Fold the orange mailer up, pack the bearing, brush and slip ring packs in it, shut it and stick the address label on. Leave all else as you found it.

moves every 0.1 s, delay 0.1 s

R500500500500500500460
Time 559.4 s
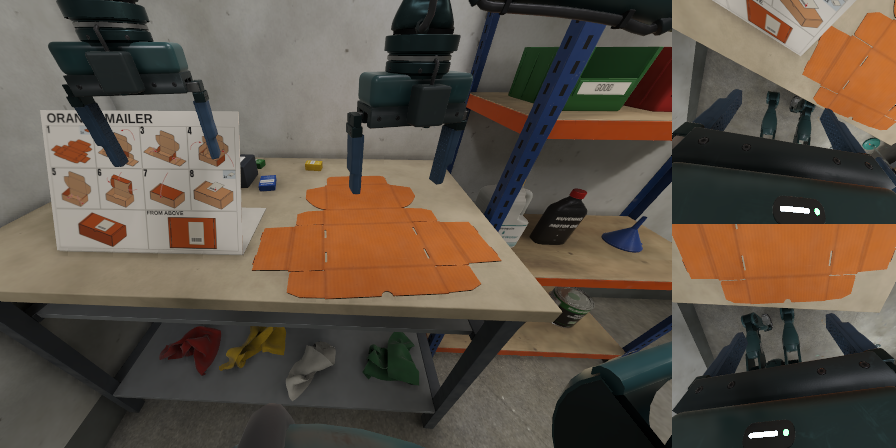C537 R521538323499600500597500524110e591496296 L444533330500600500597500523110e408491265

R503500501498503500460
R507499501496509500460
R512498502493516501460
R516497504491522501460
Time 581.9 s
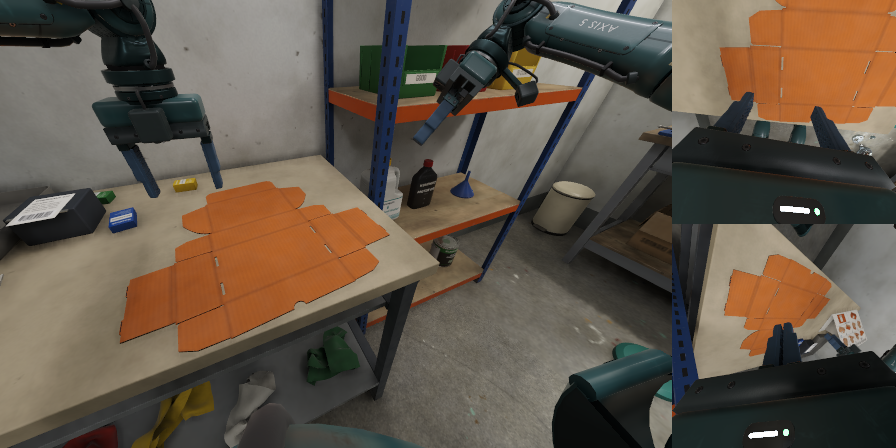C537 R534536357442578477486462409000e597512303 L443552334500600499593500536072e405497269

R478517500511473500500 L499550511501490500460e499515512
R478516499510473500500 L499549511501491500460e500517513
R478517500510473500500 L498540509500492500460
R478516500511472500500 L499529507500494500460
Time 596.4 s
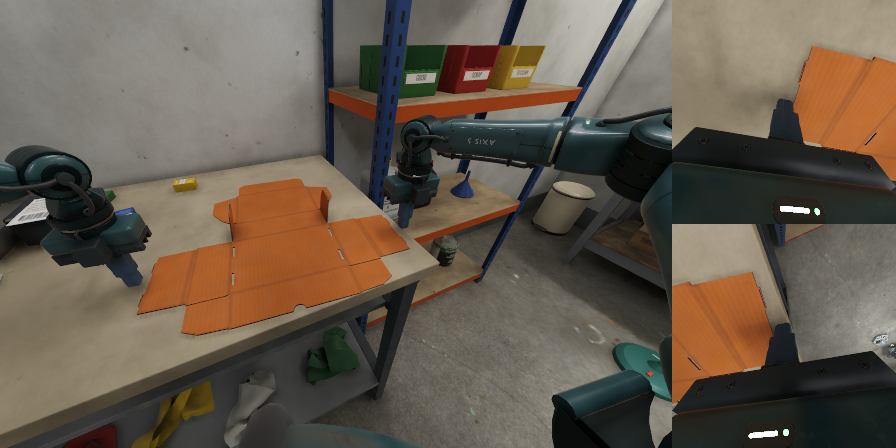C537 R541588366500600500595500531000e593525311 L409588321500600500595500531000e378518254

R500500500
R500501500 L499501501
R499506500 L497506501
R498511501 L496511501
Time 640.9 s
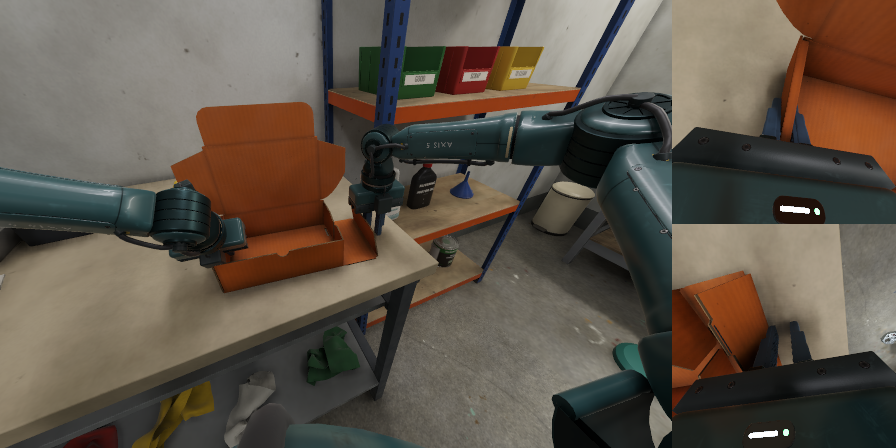C537 R522590362501600500595499530018e580522317 L443587341482580557595499530010e397509273

R489480499
R485478498
R482477497
R480475496
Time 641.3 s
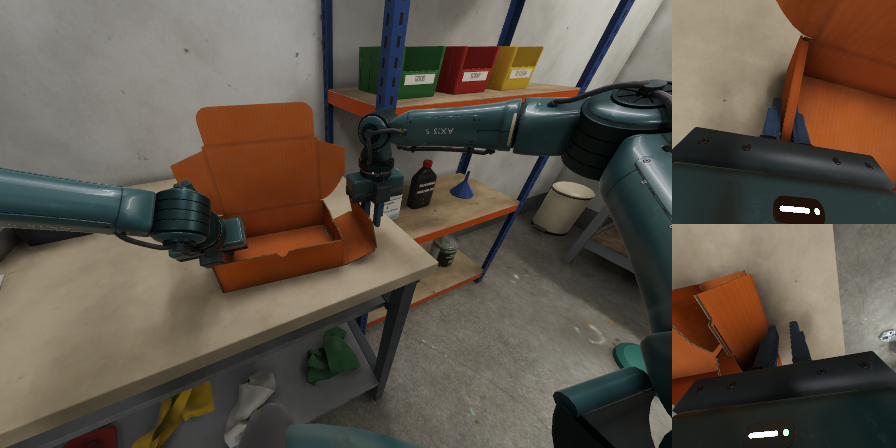C537 R520583361501600500596499530017e579519316 L443587341482580557595499531010e397509273

R479475496
R475480495
R471484494500500500514e480488500
R471492494
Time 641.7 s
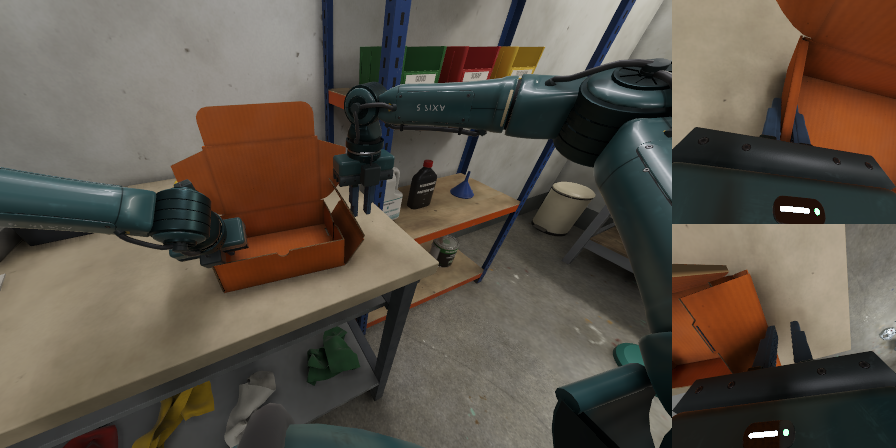C537 R510572358500600500595500530019e571513316 L444587341483580557595499530010e397509273

R475500495500500500528
R481506496
R486510498501500501514
R491515502506500503500
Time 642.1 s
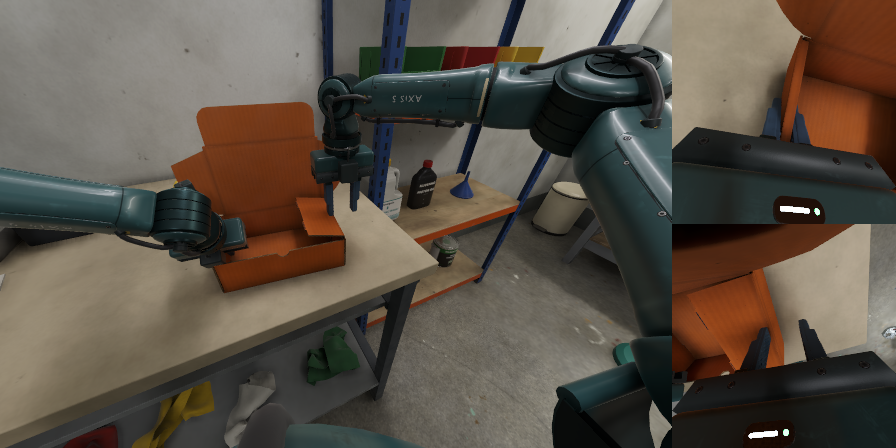C537 R501571355500600501595499530049e566513317 L444587341482580557595499530010e397509273

R495518506513500504488
R495520508516500505500
R493521507517500505476
R495521508518501505500e509497497
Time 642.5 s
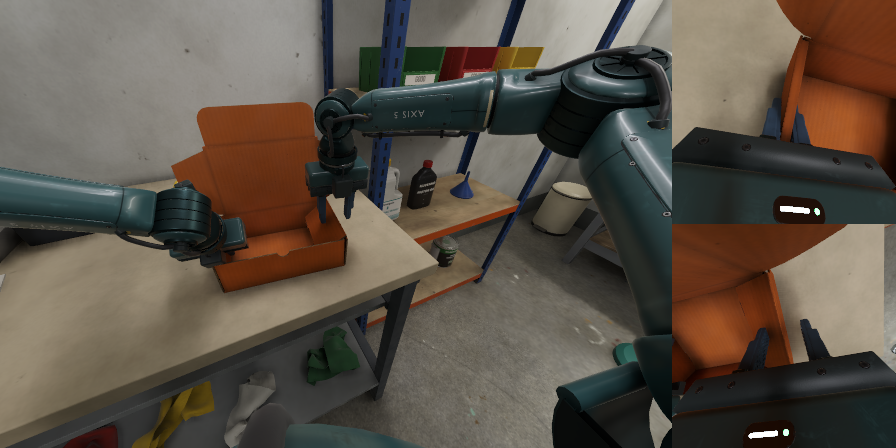C537 R499576356495599516595500530041e569513317 L444587342482580557595499530010e397509273

R498519509518501505488e509496496
R501517510517500505500
R503517511517500504495
R504514512517501504500
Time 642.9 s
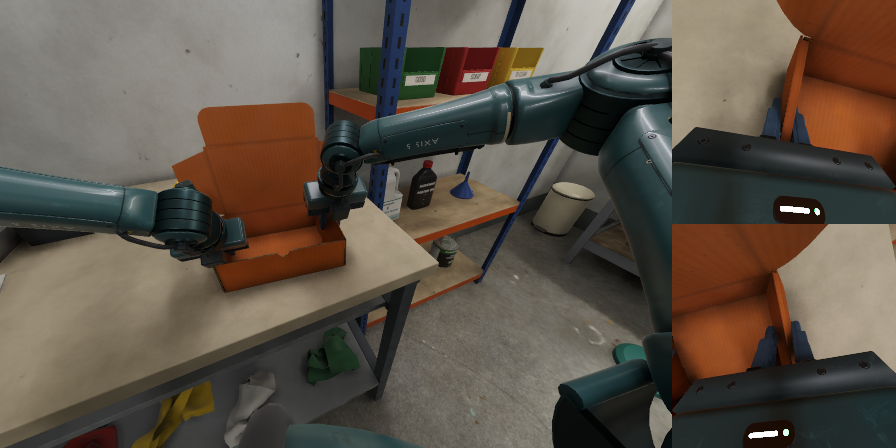C537 R496581358486590540595501530022e573511315 L444587342483580557595499530010e398509273

R505510512516501504491
R504507509510501502500
R503506508504501500500
hold
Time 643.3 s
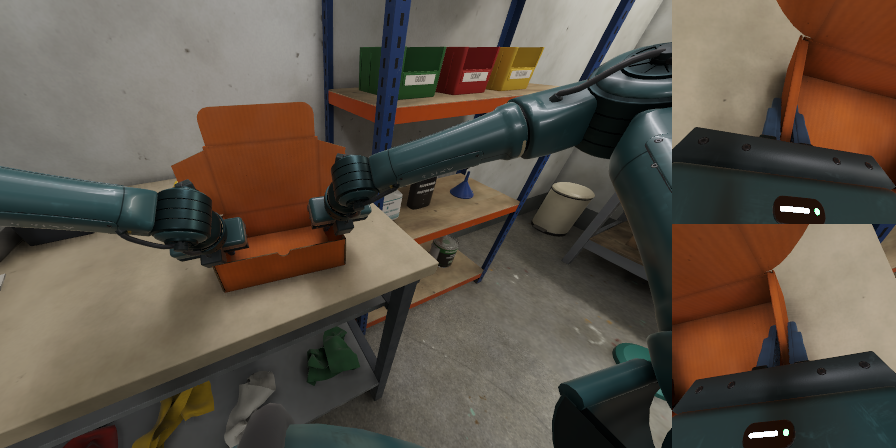C537 R496583359480579558595501530012e576512315 L444587342482580557595499531010e398509273

R503506507
R503510507500501499497
R503515506
R503520506
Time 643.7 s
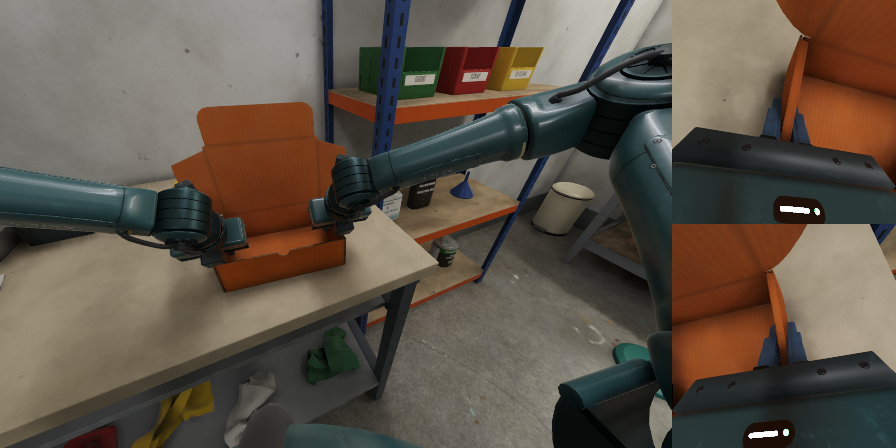C537 R496583360480578559595501530011e576513315 L444587342482580557595499531010e398509273

R503524505
R502525505
R503527504
R503526504
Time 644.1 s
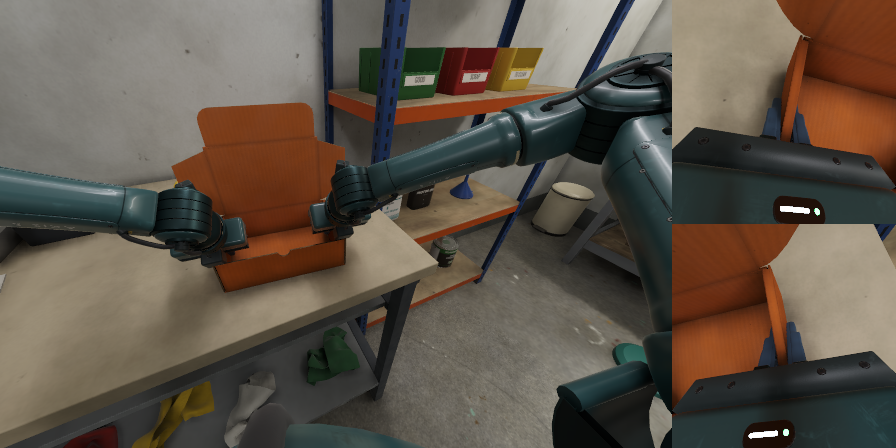C537 R496586360481578559595501530010e575514317 L444588342482580557595499531010e398510274

hold
R502523505
hold
hold
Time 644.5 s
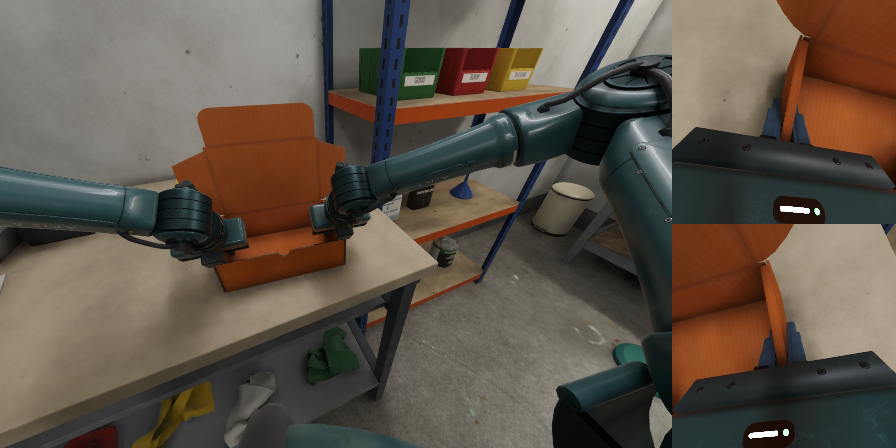C537 R496587360481580557595501530010e575514317 L444588342482580557595499531010e398510274

R502510506502500500510e498502501 L496507505503501502510
R502500506502500500516e501496498 L496497507503501502516
R502498506 L496494507
R501498504
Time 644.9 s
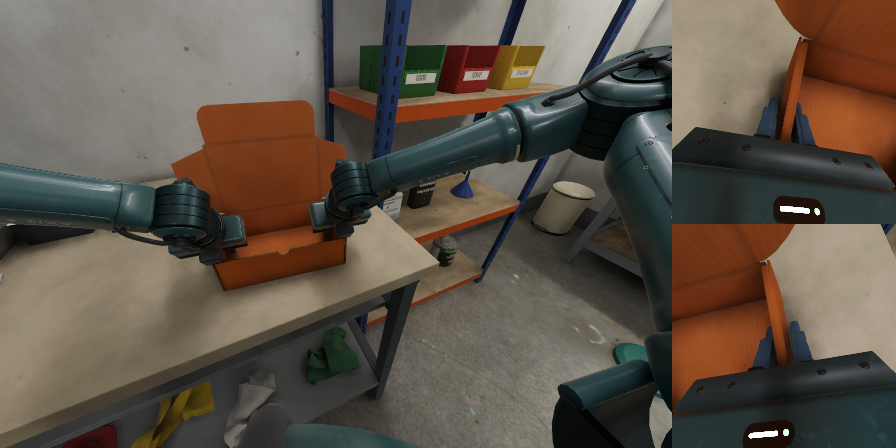C537 R497586360482580557595500530026e575512314 L443586342482580557595500530026e398508271

L499498501
hold
R501501501
hold
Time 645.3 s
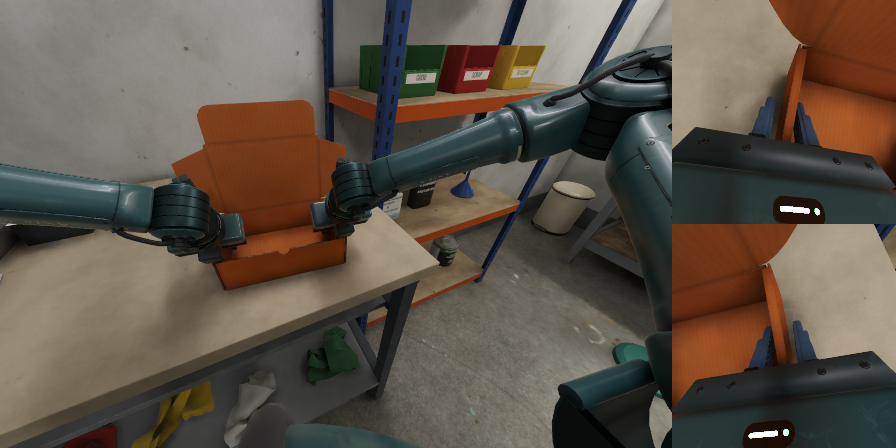C537 R497586360482579558595500530026e575513314 L443586342481579559595500530026e398508272

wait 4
L500500499
hold
hold
hold
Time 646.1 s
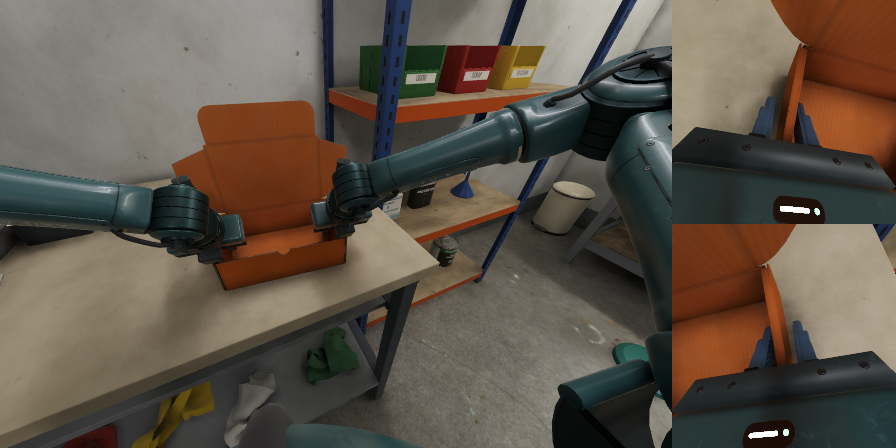C537 R497586360482579559595500530026e576513314 L443585342481579559595500530026e398508271

R500501500500500500484 L500501500500500500484
hold
hold
hold
hold
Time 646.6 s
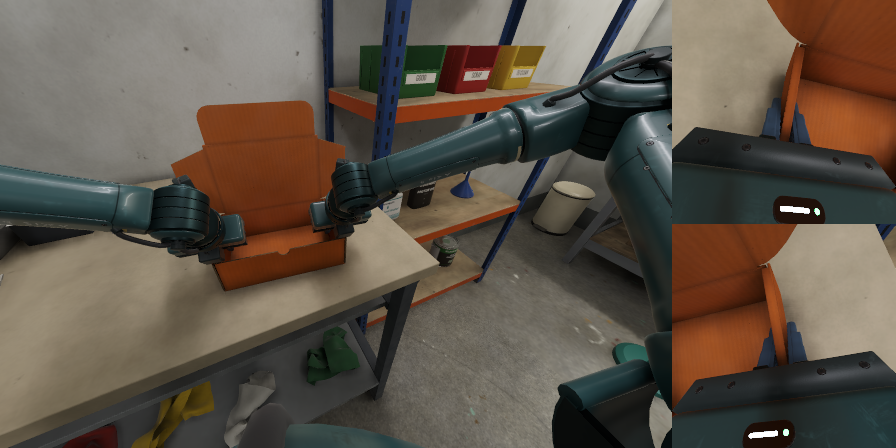C537 R496586360481579558595500530010e575513315 L444586342482579559595500530010e398508272

hold
R501501500
R501501498501502500500 L496501499500501500500
R499501494501503500500 L494501497500502500500
R498501490501504500500 L492501495500503500500
R497501487500505500500 L491501494499504501500e486507491
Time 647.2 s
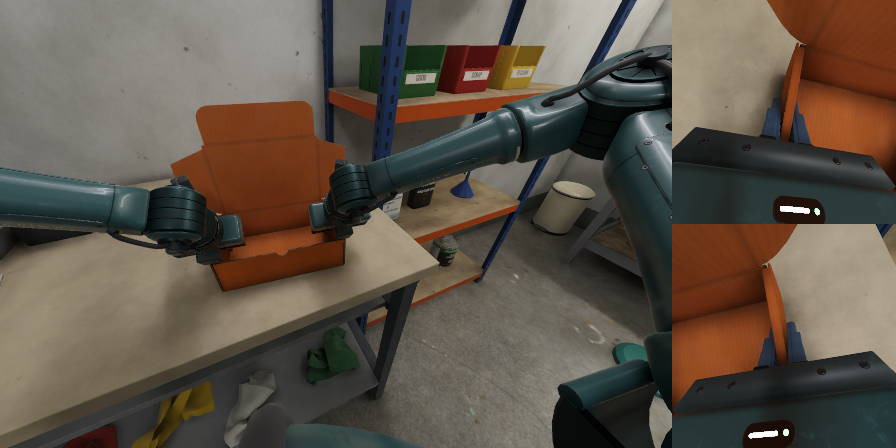C537 R496586358483579559596500528010e574512315 L442586341483579560596499528010e395509270

R497501486500505500500 L491501493499505501500e483510489
R498501488501505499500 L491501494500504500500e486509490
R499501491501504499500 L493501496500503500500
R500501496 L495501498
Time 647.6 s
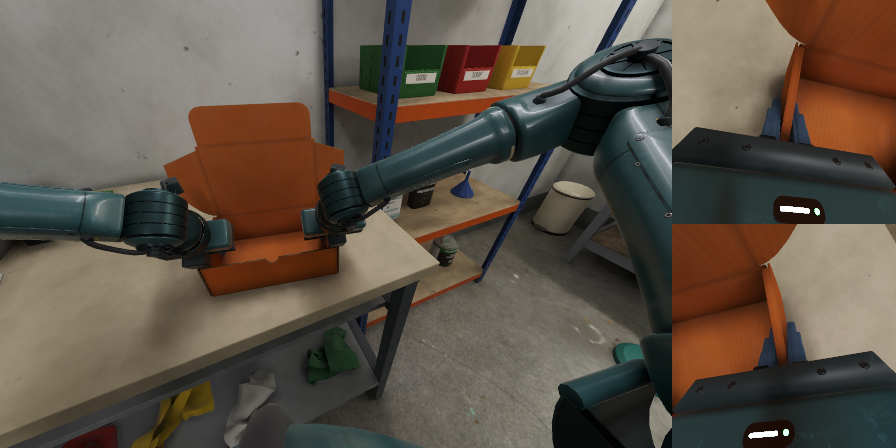C537 R494586352486579560598500522010e570511315 L440585339487579560598500522010e390511266

hold
R502501500500501500516 L497501499500500500516
hold
hold
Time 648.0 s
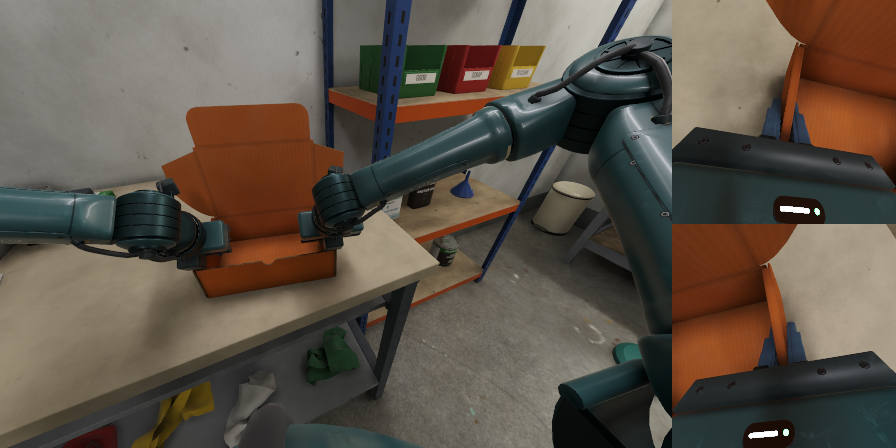C537 R494586351487579560598500521010e570511315 L439585339488579560598500520011e390511266

hold
hold
hold
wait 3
R500489502 L501489501
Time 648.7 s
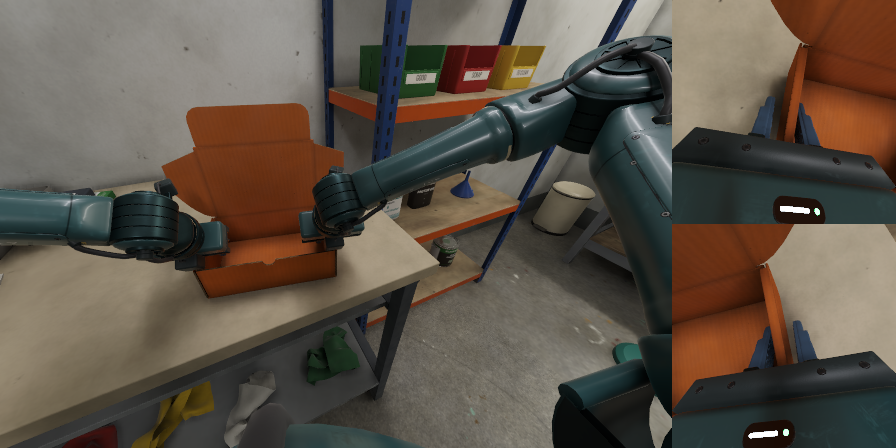C537 R494586351488579560598500520026e570511315 L439586339488579560598500521026e389512265

R500476503501499500500 L501476502500499500500
R500460503 L501460502
R502451503500499500540 L500452499499499500500
R511448504499503501540e516479483 L495454488495499499500
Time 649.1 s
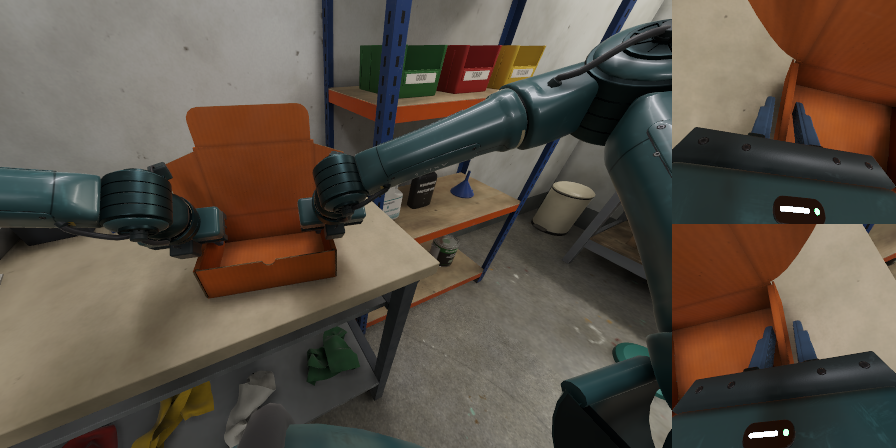C537 R494574352487579560598500521026e574505311 L439574339487579560598500521026e390506261

R522453505499507501540e520482482 L487464475489499498500
R535461507498511501540e525488483 L479479461484500496500
R543468509497514501540e528494484 L475491453480500495500
R548473510497515501534e528497484 L473497448478499495500
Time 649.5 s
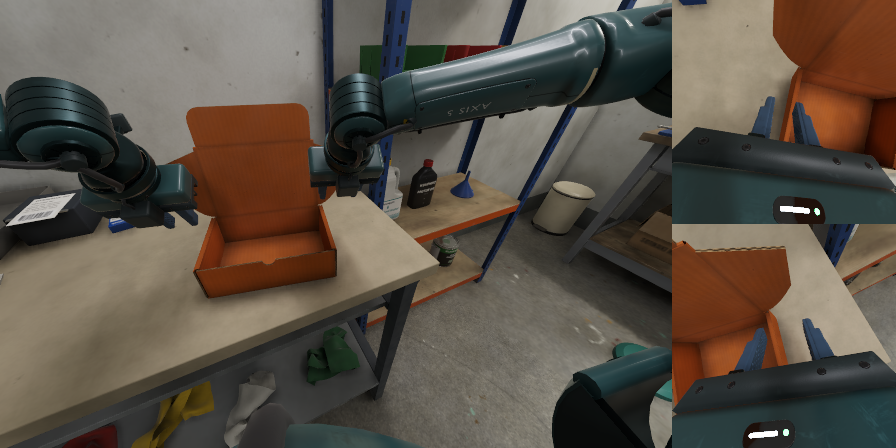C537 R503557354491580560599501513055e581500306 L434561330489587549598500522026e385503252

R550475510497516501500 L472497447478499495500
R551476511497515501500 L472496447478500495500
R550478511497515501500 L473496449478500495500
R551480512496514502500 L478497458482500496500
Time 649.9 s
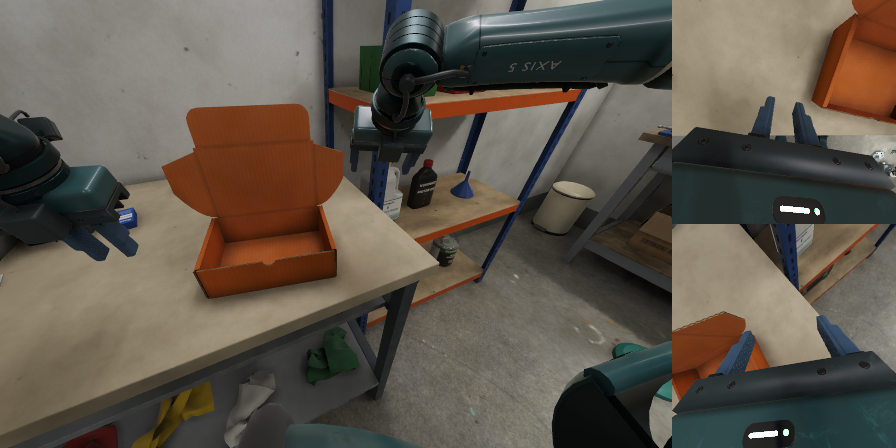C537 R524546359502582557599504491089e593500299 L423559308496598520597500523026e377508239

R552481512496513502500e520505486 L484498469487499497500e494506485
R552483511496512501500e517504487 L491499483492499499500
R552484511496512501500e514504490
R552484512495512500500
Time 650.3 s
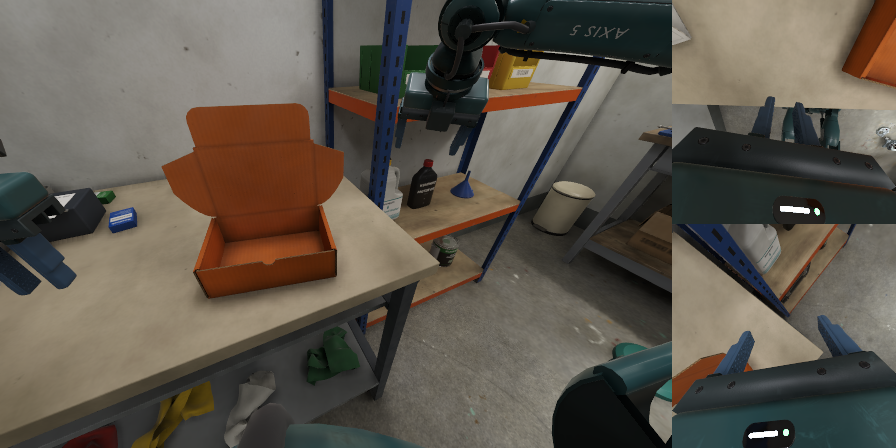C537 R546537364510586551596505472089e601502293 L416557295501600501597499523026e374511232

R553483511495511500500
R552482510495511500500
R552481509495511499500
R551479508495511498500
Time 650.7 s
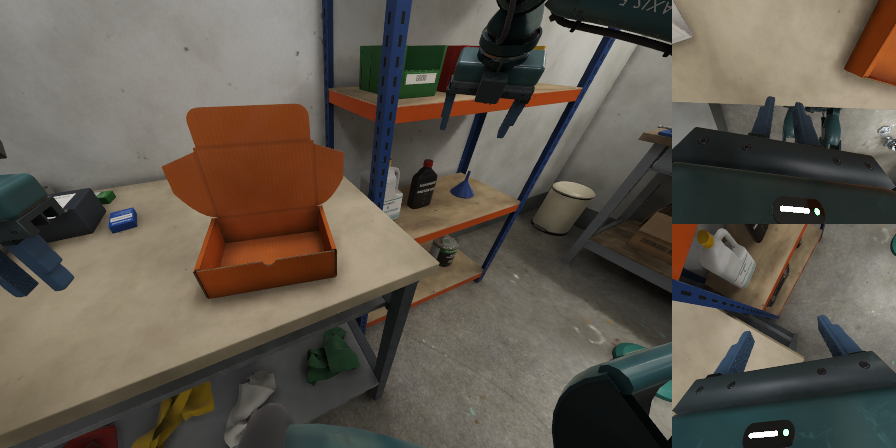C537 R568531368517589542590503456089e606504291 L415558295500600500597500523026e374511232

R549478507495511498500e493492500
R541481506496509498500e491491501
R529486504497507498500
R515493502
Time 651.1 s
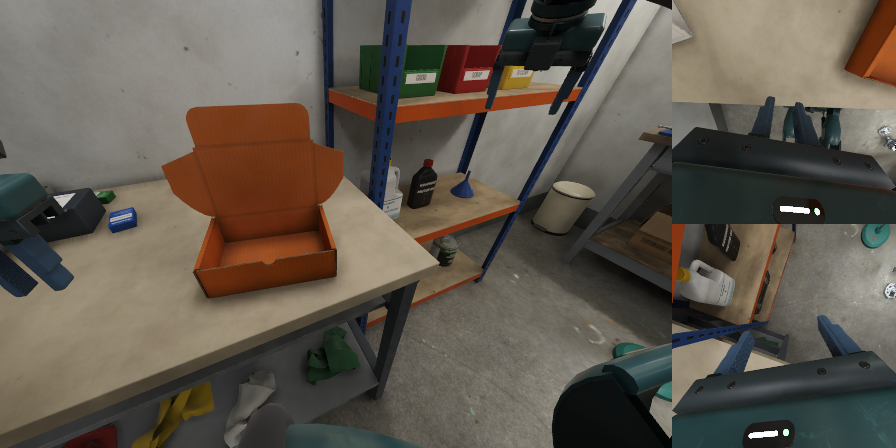C537 R588522371524592532582498443089e604502290 L415558295500600500597500523026e374511232

R505497501
hold
hold
hold
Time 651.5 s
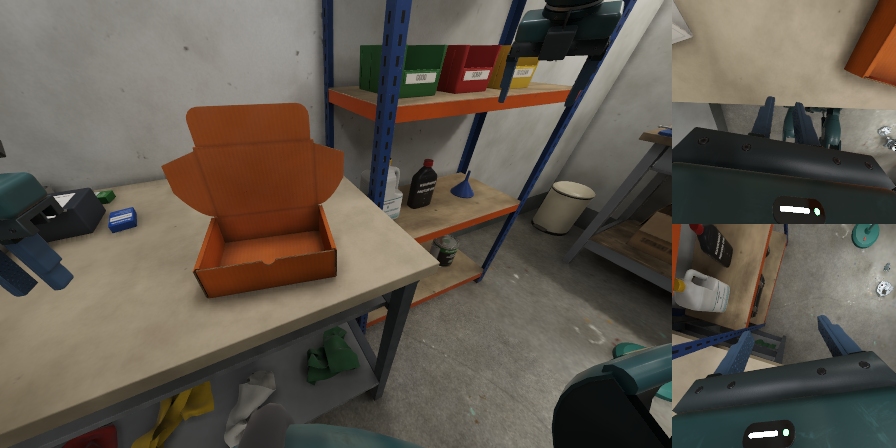C537 R592520371526592530580496441089e603501291 L415557295500600500597500523026e374511232

hold
hold
L500499500
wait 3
B500501503
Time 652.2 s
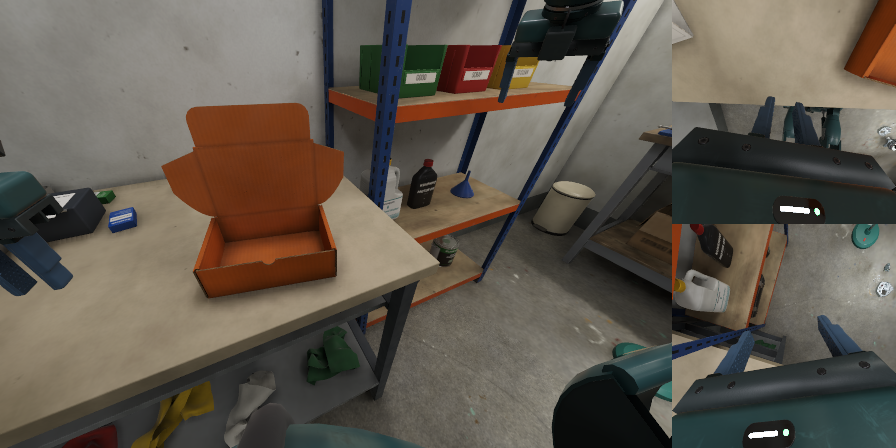C537 R592520371526592530580496441089e603501291 L415557295500600500597500523026e374511232

B501503511
B503507523
B505511535
B506515546
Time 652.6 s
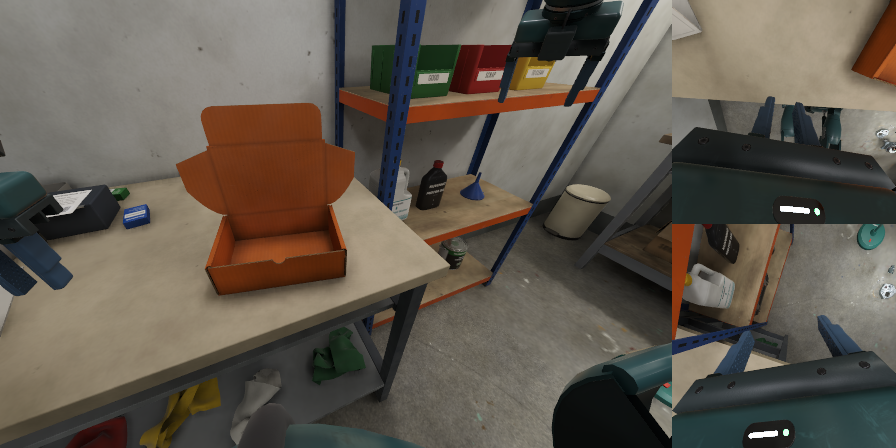C537 R592520371526592530580497441089e604501290 L415557295500600500597500523026e374511233

R499500500 B506518556
B507520565
B507522572
B508524576
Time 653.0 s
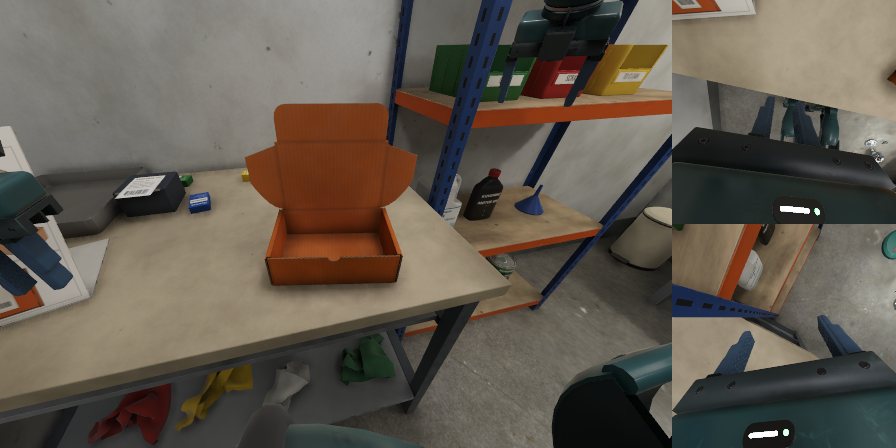C537 R592520371526592530580496441089e602501291 L415557295500600500597500523026e374511232

B508525579
B509525580
B508525579
B508524576
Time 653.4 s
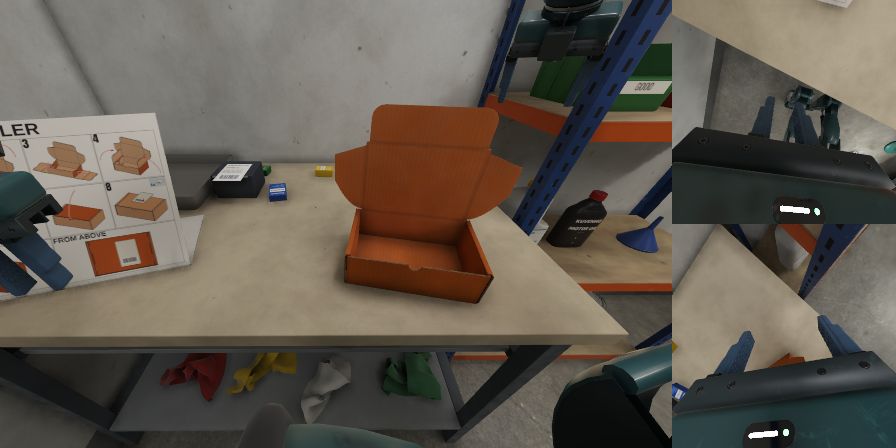C537 R592520371526592530580496441089e602501291 L415557295500600500597500523026e374511232

B507522571
B507520565
B506517556
B505514546
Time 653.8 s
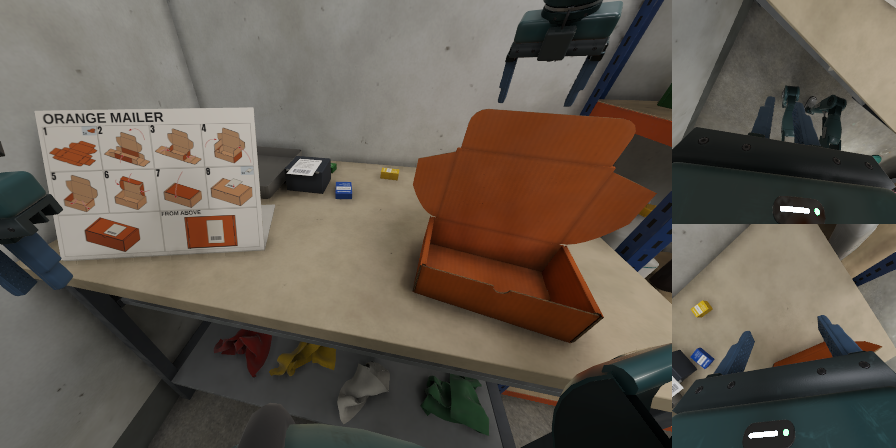C537 R592520371526592530580496440089e603501291 L415557295500600500597500523026e374511232

B504511535
B503507523
L500500500 B502503511
B502501507
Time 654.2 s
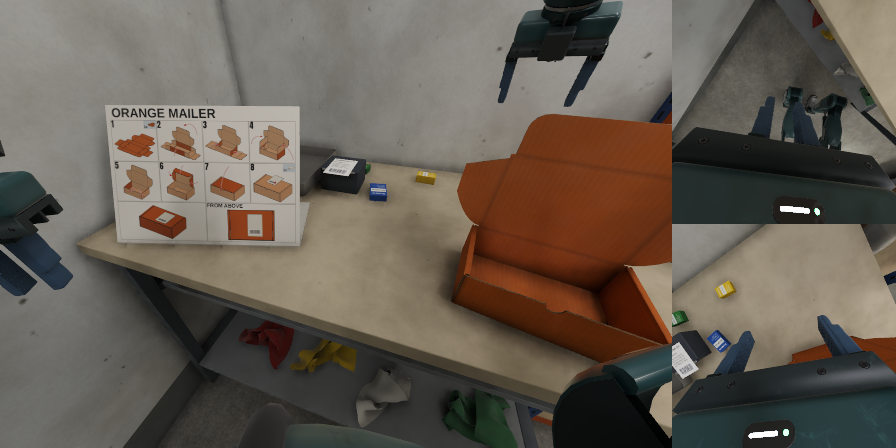C537 R592520371527592530580496440089e603501291 L415557295500600500597500523026e374511232

B504502513
B508504526
R498500501500500500500 B511506539
B515508550
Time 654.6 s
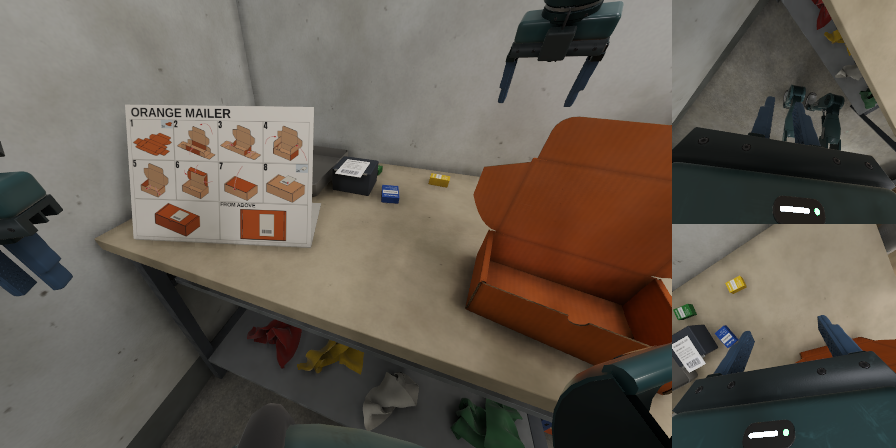C537 R592520371526592530580497441089e604501289 L415557295500600500597500523026e374511233

B517509559
B520511566
B521512573
B523513577
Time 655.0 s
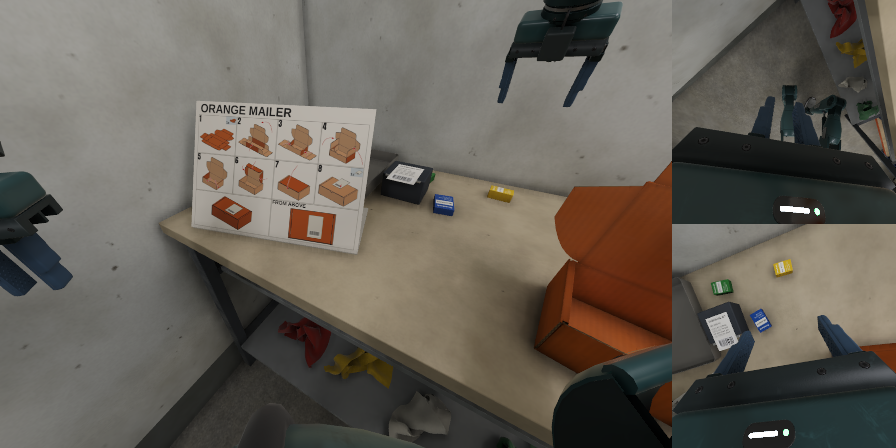C537 R592520371526592530580497440089e602501291 L415557295500600500597500523026e374511232

B523513580
B523513581
B523513580
R500499499 B522512576
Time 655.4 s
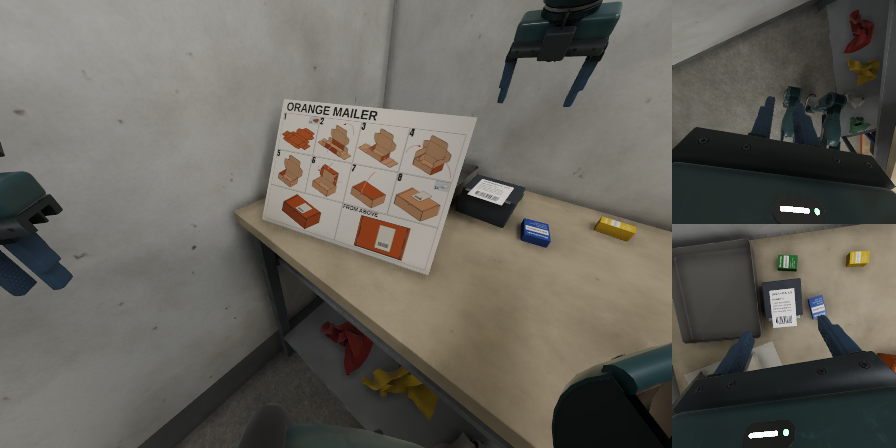C537 R592520371526592530580496440089e605501287 L415557295500600500597500523026e375511234

B520511570
B518510564
B516509556
B514507546
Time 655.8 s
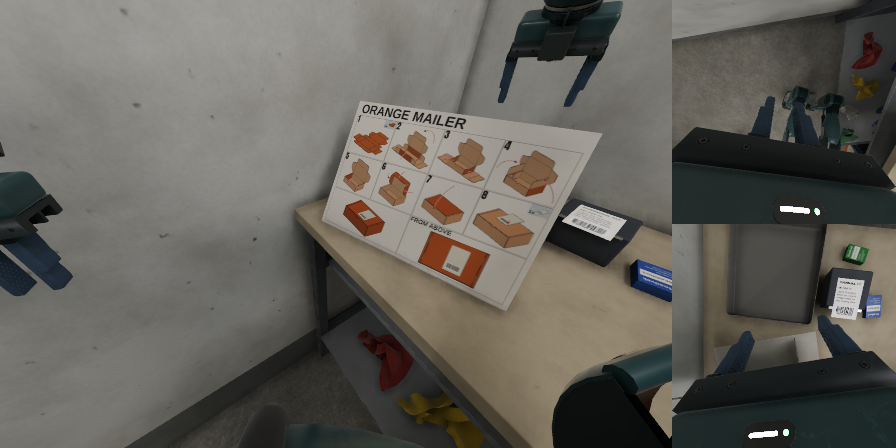C537 R592520371526592530580496440089e605501288 L415557295500600500597500523026e375511234

B510505534
B507503523
B503501511
hold
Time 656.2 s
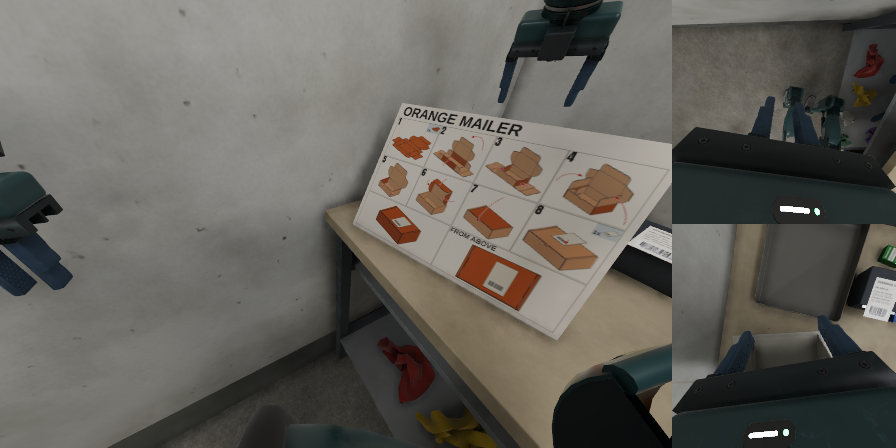C537 R592520371526592530580496440089e603501290 L415557295500600500597500523026e374511232

hold
hold
hold
R510504497500501500500
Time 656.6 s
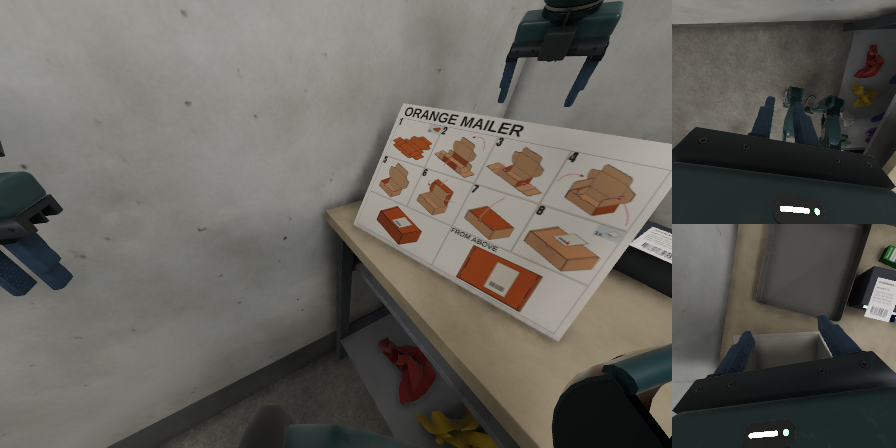C537 R592520371526592530580496440089e603501291 L415557295500600500597500523026e374511232

R522508494500503500500
R535512490500504501500
R543515487500505501500
R548517486500506501500
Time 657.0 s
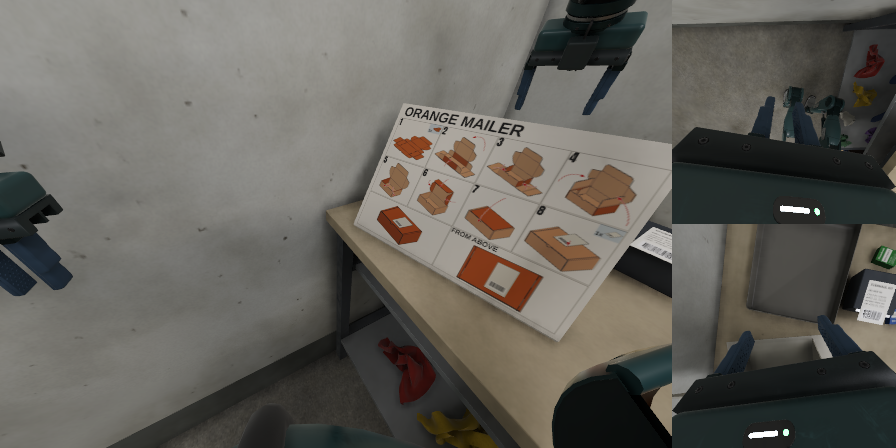C537 R603523368527592529578497437089e608504288 L415557295500600500597500523026e374511232

R549518486500506501500
R548517486500505500500
R548517486500506500500
R548517486499506500500e515524491
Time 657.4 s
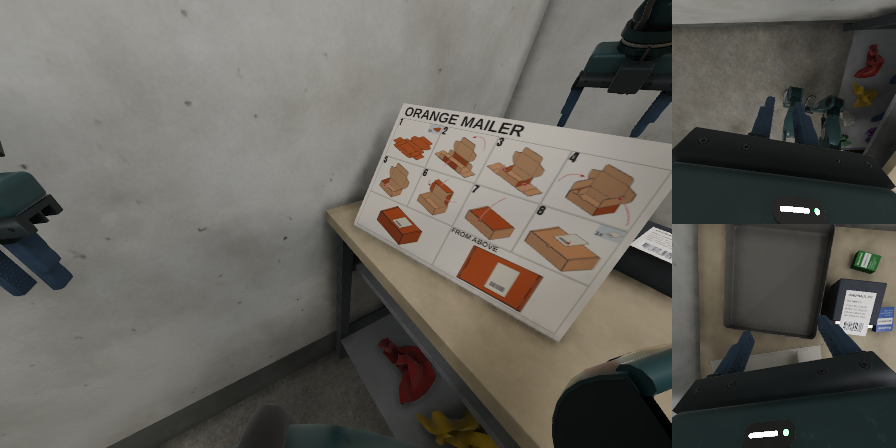C537 R623531362528592527572498431089e617513282 L415557295500600500597500523026e374511232

R549517486499506501500e513525492
R549518486500506501500
R548519486500506500500
R546522486500507500500
